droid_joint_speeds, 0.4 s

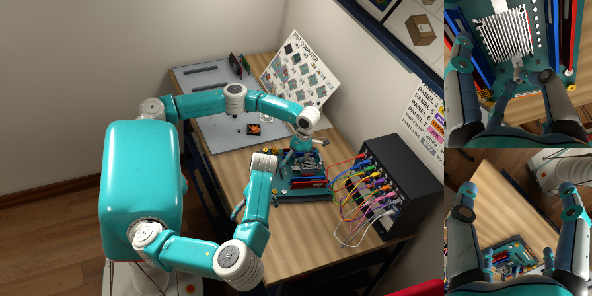R joints 124 66 -81 113 -54 93 149, 367 -176 242, 0 -1 -100, -24 97 -1, 126, tips 0 -73 123, 72 0 123, 0 72 123, -72 0 123. L joints 97 31 -66 53 -90 98 -20, 605 139 108, 0 -1 -100, 48 -88 1, 7, tips 0 10 122, 76 0 122, 0 -10 122, -84 0 118. Torso joints 312. Base. Camera 120 -891 1326, 12 67 -73, 99 -12 5

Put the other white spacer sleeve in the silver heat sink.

[0.00, 0.00, 0.00, 0.00, 0.00, 0.00, 0.00, 0.00, 0.000, 0.000, 0.000, 0.000, 0.000, 0.000, 0.000, 0.000, 0.000, 0.000, 0.000, 0.000, -0.08, 0.03, -0.02, 0.11, -0.04, -0.09, 0.05, 1.00, 0.000, 0.000, 0.000, 0.000, 0.000, 0.000, 0.000, 0.000, 0.000, 0.000, 0.000, 0.000, 0.000, 0.000, 0.000, 0.000]
